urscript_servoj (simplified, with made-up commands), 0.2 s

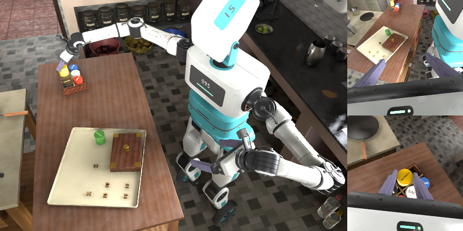R joints 92 79 -99 59 -112 56 46, 484 -792 136, 32 -50 -81, -84 -55 1, 49. L joints 43 79 -12 114 -44 89 -46, 340 234 337, 2 -76 -65, -100 -3 0, 128. Torso joints 394. Base. Camera 819 601 1164, -44 -52 -74, -79 62 3
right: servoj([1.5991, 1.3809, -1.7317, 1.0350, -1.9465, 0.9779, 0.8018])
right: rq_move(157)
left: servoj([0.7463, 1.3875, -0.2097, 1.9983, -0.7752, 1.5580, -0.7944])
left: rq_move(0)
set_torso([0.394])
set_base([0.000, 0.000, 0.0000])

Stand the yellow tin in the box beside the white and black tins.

right: servoj([1.5863, 1.3805, -1.7349, 1.0395, -1.9480, 0.9655, 0.8142])
right: rq_move(169)
left: servoj([0.7451, 1.3882, -0.2092, 1.9984, -0.7746, 1.5575, -0.7953])
set_base([0.000, 0.000, 0.0001])
